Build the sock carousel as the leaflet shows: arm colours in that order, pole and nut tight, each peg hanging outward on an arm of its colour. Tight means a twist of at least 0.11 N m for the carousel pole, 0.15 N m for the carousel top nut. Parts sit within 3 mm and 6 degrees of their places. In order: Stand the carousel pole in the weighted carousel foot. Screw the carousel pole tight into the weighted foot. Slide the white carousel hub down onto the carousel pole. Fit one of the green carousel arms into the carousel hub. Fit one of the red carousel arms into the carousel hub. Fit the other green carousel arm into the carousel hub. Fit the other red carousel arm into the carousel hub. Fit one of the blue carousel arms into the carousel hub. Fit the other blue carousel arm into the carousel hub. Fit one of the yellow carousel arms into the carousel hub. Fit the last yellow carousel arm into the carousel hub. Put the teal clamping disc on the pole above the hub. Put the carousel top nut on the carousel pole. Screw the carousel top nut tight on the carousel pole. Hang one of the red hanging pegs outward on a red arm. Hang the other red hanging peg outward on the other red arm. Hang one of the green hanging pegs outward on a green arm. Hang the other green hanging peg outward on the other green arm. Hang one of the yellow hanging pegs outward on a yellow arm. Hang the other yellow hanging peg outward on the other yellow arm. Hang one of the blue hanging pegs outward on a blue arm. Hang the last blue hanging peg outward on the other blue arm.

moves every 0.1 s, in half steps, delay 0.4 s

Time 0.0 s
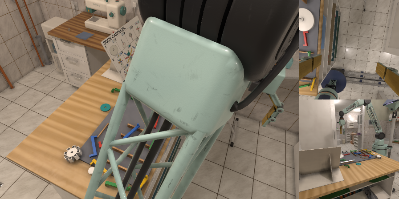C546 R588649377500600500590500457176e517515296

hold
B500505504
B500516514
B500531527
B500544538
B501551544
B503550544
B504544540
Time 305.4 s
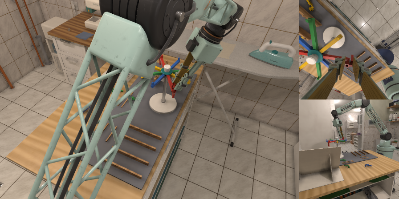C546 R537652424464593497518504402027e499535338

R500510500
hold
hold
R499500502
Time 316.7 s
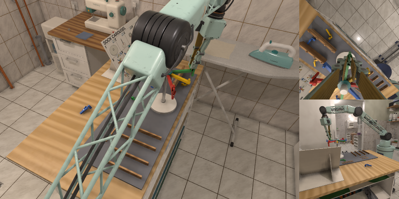C546 R559651462484598493520497402014e509567368

R500506500
R500510497
R500510500
R500510500
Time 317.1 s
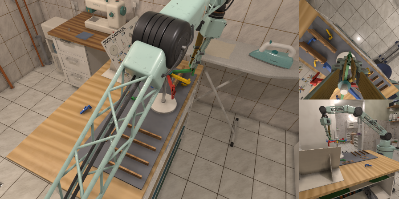C546 R559650462484598493520497402014e509568368

R500510500
R500508500503500500500
hold
hold
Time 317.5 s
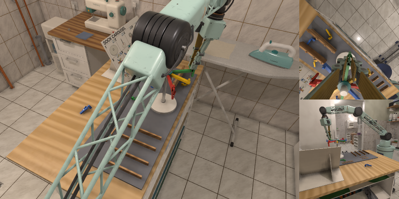C546 R559652462484598493520497402014e509568368

hold
R500500500498500499514
R500500500500500500513
hold
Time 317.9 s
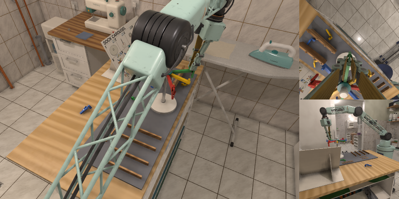C546 R559654462484599494520498402014e509567368

R501498498500500500500
hold
hold
hold
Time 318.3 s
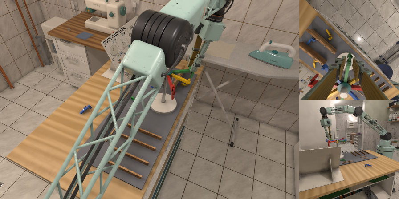C546 R559654462484599494520498402028e509567368

hold
R503482502
R508460503
R510432503
R511418506
R496432505496498502500
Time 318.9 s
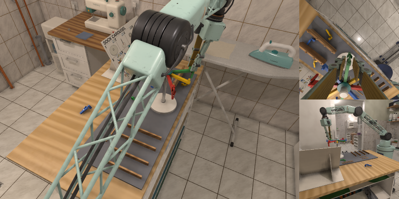C546 R559653462484599494520497402027e509567367

R475462503494498505500
R438494502488494509500
R406512501484492511500
R379520503484490511500
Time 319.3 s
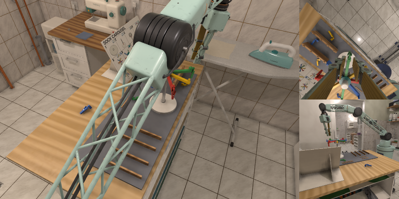C546 R561640463485599495520498402027e510570369

R367518498484488511500
R362514499485488509500
R364514503489488507500
R364516503495488504500
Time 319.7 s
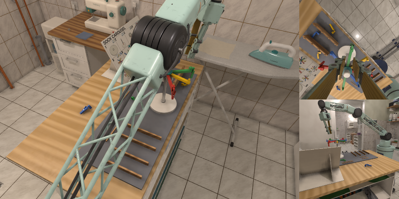C546 R549636464481597488524493403027e507572373

R368522507500488497500
R379544515508488486500
R394568519516486477500
R420594519519482466500
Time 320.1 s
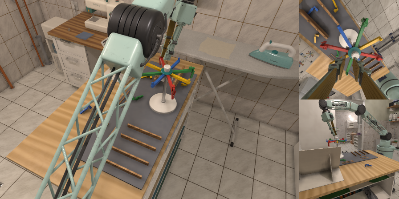C546 R520640464477595477533485407027e491565376

R448614515519476462500
R464628507519472462500
R476628499519470466500
R487622490516468472500
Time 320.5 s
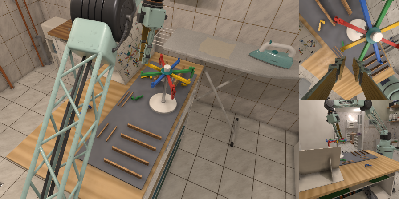C546 R494650466489597478541485410027e471552372

R499616484515472481500
R508608483513480490500
R513598487511488496500
R508560493
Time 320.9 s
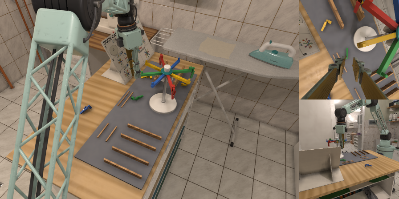C546 R485677468518598489554482418027e454547370

R502518497
hold
hold
hold
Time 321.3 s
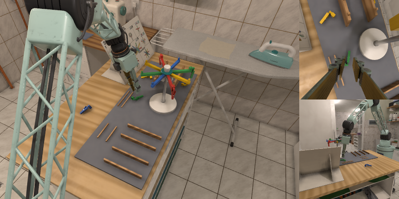C546 R486699465528596499564481425027e451548372

hold
R507520501
R512540501
R512544501
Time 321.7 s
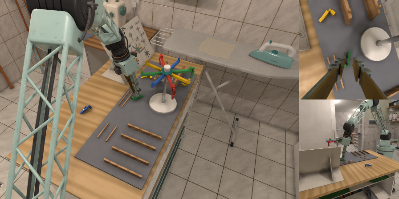C546 R486703465528596502564483425027e452548372

R507530501
R504516501
R503508500
hold
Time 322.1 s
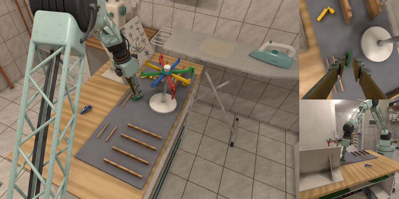C546 R488708465528596501564483425027e453550374

hold
R500500500500500500473
hold
hold
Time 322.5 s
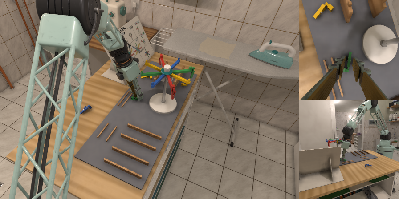C546 R489712465528596501564483425027e453553376

hold
hold
hold
hold
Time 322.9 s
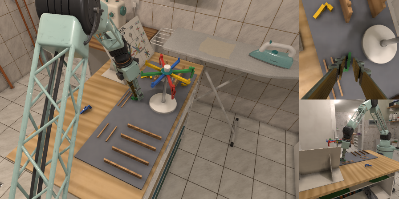C546 R489712465528596502564483425023e453552376

hold
R497472500
R491442495502504501500
R484424478502512501500
R479430461503522502500
R469444436503538502500
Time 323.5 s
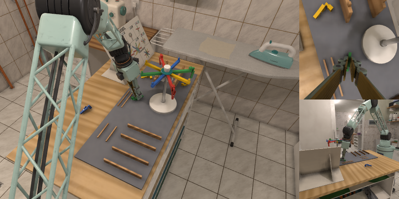C546 R489712465528596502564483425009e453552376

R460464414500550503500
R456500403496556502500
R457528401492558504500
R463550413488552503500
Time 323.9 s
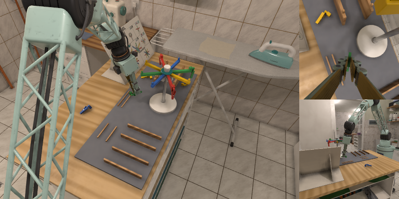C546 R486700462527596502560485421009e451543367

R469558428486542502500
R478564453487530500500
R488556470493518499500
R494534485
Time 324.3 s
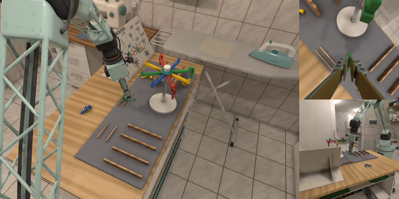C546 R477697441525597494522488403009e447535359

R498510493499502502500
R500500500
hold
hold
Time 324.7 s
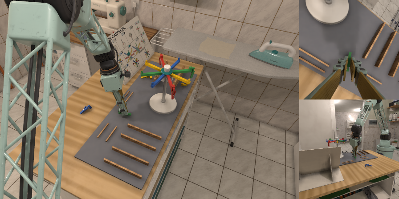C546 R472709430523596482499481402009e446541365

hold
R500502500500502500500
R500506500499502502500
R500510500
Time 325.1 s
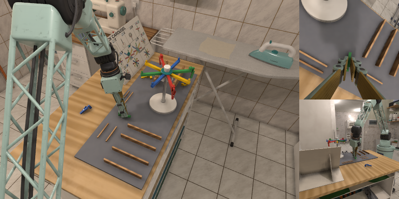C546 R472710429522596481498481402009e447542366

R500510500499502504500
R500506500
R502504501
R500504500501500498500
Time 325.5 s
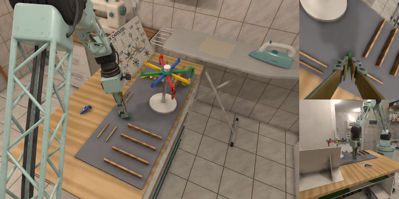C546 R472711429521596480498480402009e447542367

hold
R500500500
hold
hold
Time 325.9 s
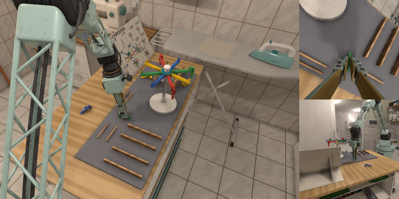C546 R472712429519596480497480402009e448543367

hold
hold
hold
R500500500500500500515
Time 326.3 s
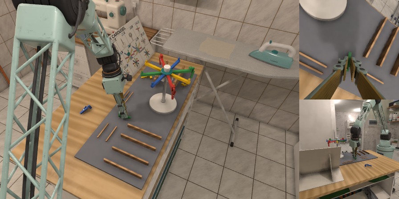C546 R472712429520596480497480402009e448543367

R500500500500500500513
hold
hold
hold
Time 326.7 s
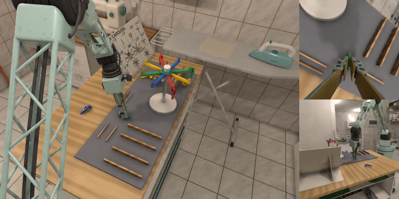C546 R472712429520596480497480402009e448543367

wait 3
R492470507500498497521
R482444514498498493500
R470452512493498482500
R465484509489498469500
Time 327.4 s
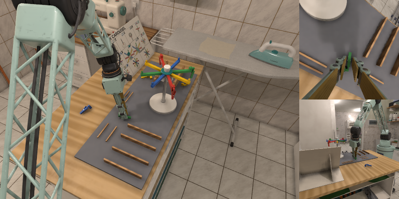C546 R472712429520596480497480402022e448543367

R458502505487496455500
R454506505487492445500
R451512508493488437500
R449510506499486433500
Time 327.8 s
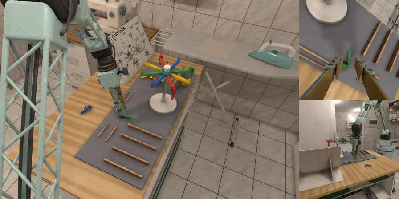C546 R469703431525595479497479402043e443540365

R454508505503484437500
R461508508508482443500
R482512504509484456500
R507518501505488471500
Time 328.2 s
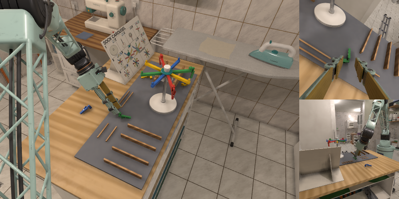C546 R459704432558578475493474404043e421551375

R517518498501492486500
R508508499
hold
hold
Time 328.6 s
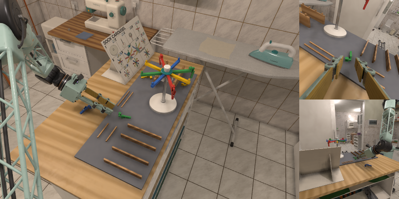C546 R451706433585551486495482402043e399565382

R518510496
R536518495
R541520496
R530516498
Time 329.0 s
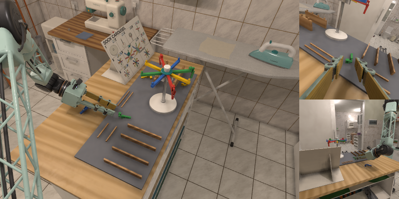C546 R454708433589545490497483402043e397569384

R514508498
R504502498
hold
hold
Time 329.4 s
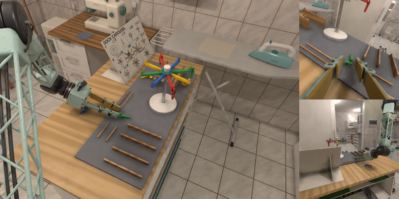C546 R460711432589545489497482402043e401570386

R500500500500500500460
R500500500500500500460
R500500500500500500460
R500500500500500500462
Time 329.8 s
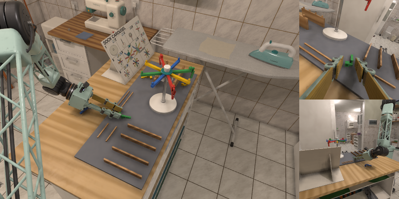C546 R462712432589545489497483402043e402570386

hold
hold
hold
hold
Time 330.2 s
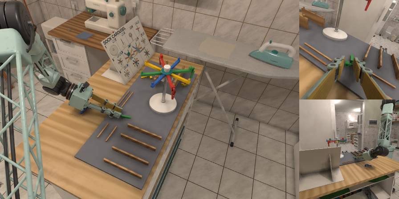C546 R462712432589545489497483402032e402570386

R504464501505504504500
R512428501510510510500
R516416502517520521500
R523426510524530528500
R529426512529536535500
R533422510532538540500
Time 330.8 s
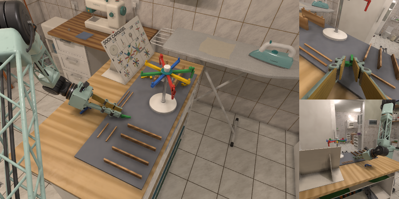C546 R462710432589545489496484401027e402568385

R534420511535538540500
R535420514538538539500
R535422514538538539500
R535424514538538539500
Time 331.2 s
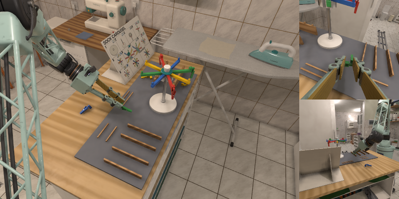C546 R466694433578560483482496402027e416549372

R535428517538538539500
R538430517536538538500
R541434519536540538500
R541440519537540537500
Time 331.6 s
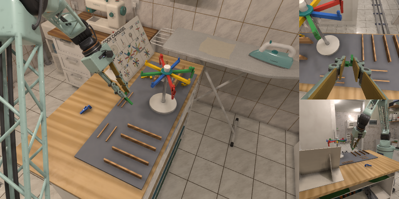C546 R473677436552584484454512412027e435531355

R544446519539542535500
R542450517539542535500
R541458519534540531500
R538466517530536526500
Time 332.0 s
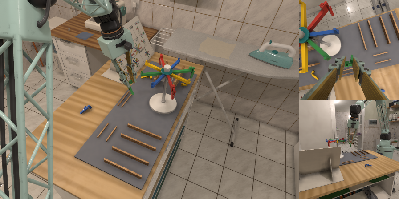C546 R481660440520598499424515437027e449521338

R529490512522526517500
R521508506514516511500
R510514503506508505500
hold
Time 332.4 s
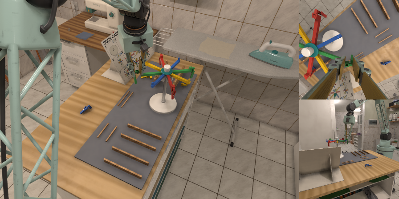C546 R490649443499598522406507467027e459515324

hold
hold
hold
R499502502
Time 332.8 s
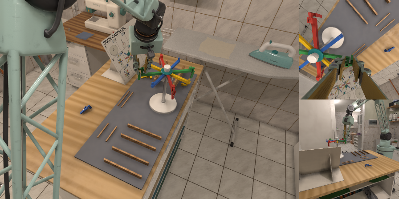C546 R495649445493594533402500481027e463514320

R499506502
R499508502
R500510500
R498510499
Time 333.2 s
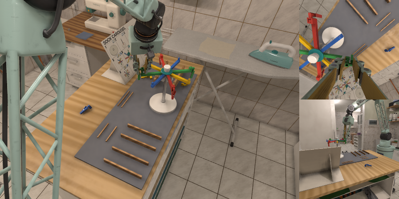C546 R495649445494594533402500481027e462513320

R500512500502502501500
R500512500
R500512500500500500500
R500510500
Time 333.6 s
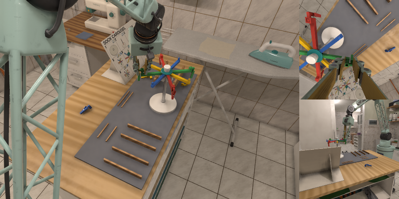C546 R495651445494594533402500481027e463514321

R500510500
R500506500
hold
hold
